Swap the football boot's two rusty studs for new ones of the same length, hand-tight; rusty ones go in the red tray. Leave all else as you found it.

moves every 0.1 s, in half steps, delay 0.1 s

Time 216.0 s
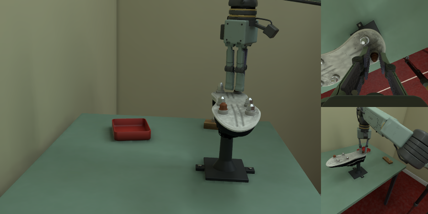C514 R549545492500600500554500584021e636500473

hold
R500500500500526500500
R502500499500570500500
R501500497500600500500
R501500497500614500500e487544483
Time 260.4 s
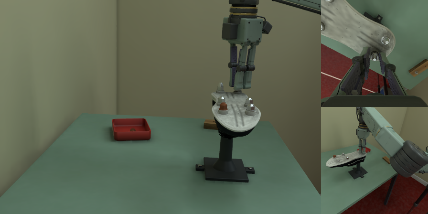C514 R549544492500600500442500582021e633508470

R500500500501384502500e513470512
R500500500501386502500e505490502
R500502500500386500500e503496501
R500500500500386500500e500498500
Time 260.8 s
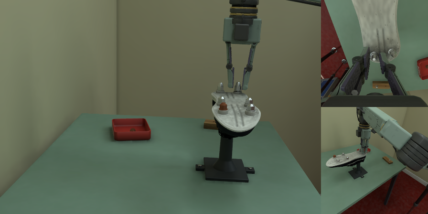C514 R549544492500600500401500512021e635501472

R500500500500386500500e501498502
R500500500500386500500e502500499
R500500500500384500500e499508496
R500500500500384500500e502500499
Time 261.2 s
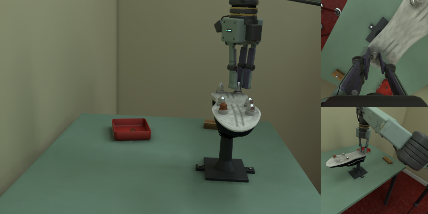C514 R549544492500600500418500443021e635501473

R500502500500384500500e500502500
R500500500500384500500e503494503
R500500500500384500500e500500500
R500500500500386500500e502498499
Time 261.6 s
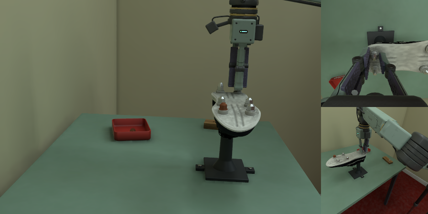C514 R549544492500600500499500400021e635501473

R500502500500384500500e499508496
R500500500500390500500
R500500500500426500500
R500498500500468500500e503494503
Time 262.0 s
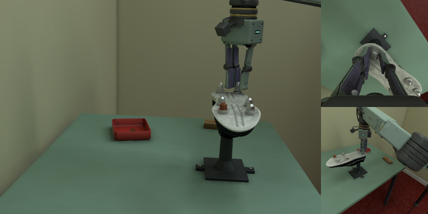C514 R549544492500600500566500425021e636501473

R500502500500492500500
R500502500500500500479
R500500500
hold
